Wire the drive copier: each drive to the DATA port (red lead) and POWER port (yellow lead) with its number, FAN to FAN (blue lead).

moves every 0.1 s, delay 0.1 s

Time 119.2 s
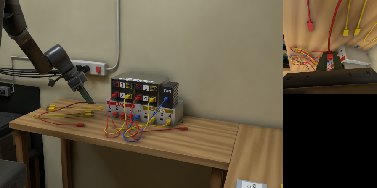C516 R450600579552585511478500598016e388484519

R518508509499469502500
R514508503501469499500
R510507499503471497500
R506505496504477496500
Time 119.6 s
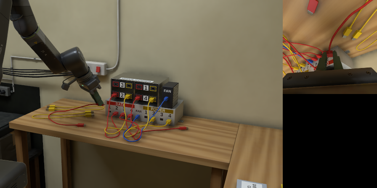C516 R458604584538587531439499579016e395485519

R503504496504483496500
R501504496503487497500
R501504495503488497500
R502505497503488497500
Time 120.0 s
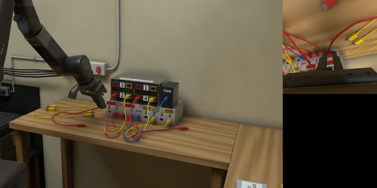C516 R460606582533583545419499559016e398485517

R503508500503488498500
R502510503504488499500
R502511504504488499500
R503512508503490499500
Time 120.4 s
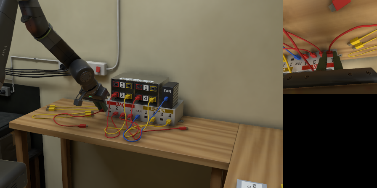C516 R462609582527579555411500545016e403486516

R504513513502494499500
R503510510501497499500
hold
hold
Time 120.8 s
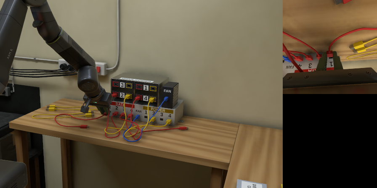C516 R464615586523577559407500536016e410490520

hold
hold
hold
hold
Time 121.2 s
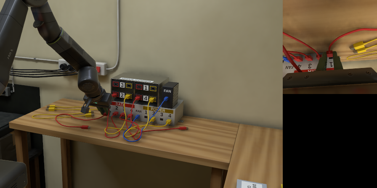C516 R464615586523577560407500536016e410490520

R498499500
hold
hold
hold
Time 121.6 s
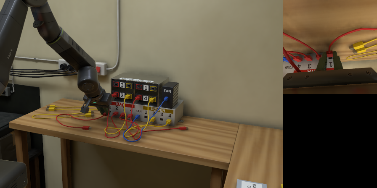C516 R464615586523577560407500536016e410490520

hold
R499499499
hold
hold
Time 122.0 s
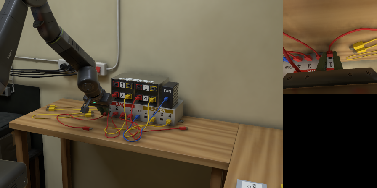C516 R464615586523577560407500536016e410490520

hold
hold
hold
R501499503
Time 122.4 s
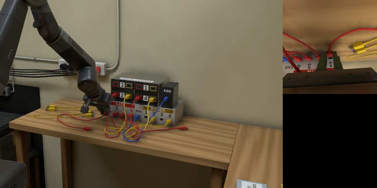C516 R464615586523577560407500536016e410490520

R502499506
R502499506
R501499506
R501499505
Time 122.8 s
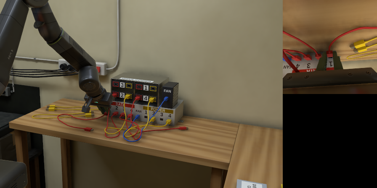C516 R465615588523577560407500536016e410491521

R501499505
R501499505501500500500
R501500505
R501500505
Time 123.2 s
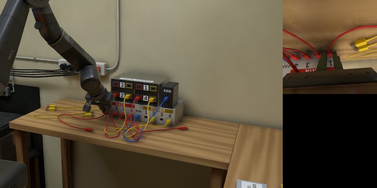C516 R465615590523577559407500536016e410492522

hold
hold
hold
R502501507502500499500
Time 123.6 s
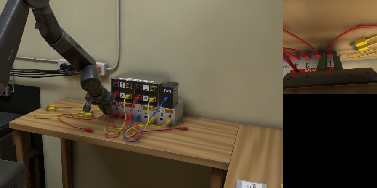C516 R465615590522577560407500536016e410492522

R503501510503500499500
R503501511
R503502510502500499500
hold
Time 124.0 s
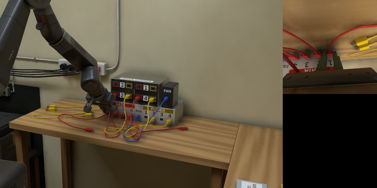C516 R466615591523576561407500536016e411493523

hold
hold
R501500503500500500500
R500499499498500500500
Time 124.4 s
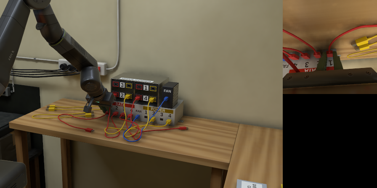C516 R466615591523576561407500536016e411493523

R499499498
R499499498500500500510
hold
hold
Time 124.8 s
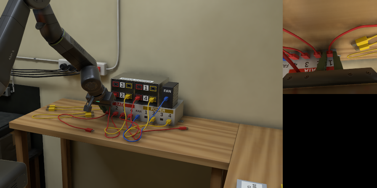C516 R466615591523577560407500535016e410492522

hold
hold
hold
hold
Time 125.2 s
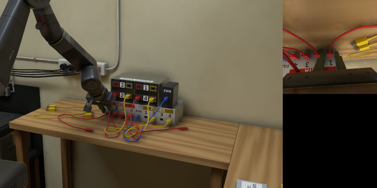C516 R466615591523577560407500536026e410492522

hold
R497486493
R494471486
R492458479
R492454477499502500500
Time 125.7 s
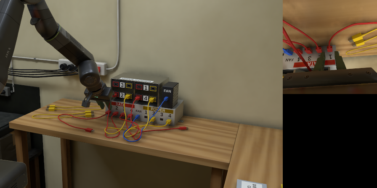C516 R464607587523577560407500536026e407488518

R491458474498508501500
R490466472498514501500
R492478475498517501500
R495490482498518501500
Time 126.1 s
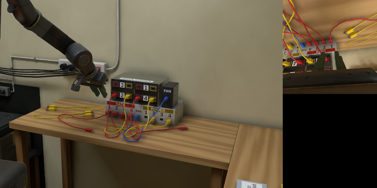C516 R460590576530578555412500548026e393479504

R496498487498517501500
R495500489498516501500
R495500488499517501500
R496503488499519502500
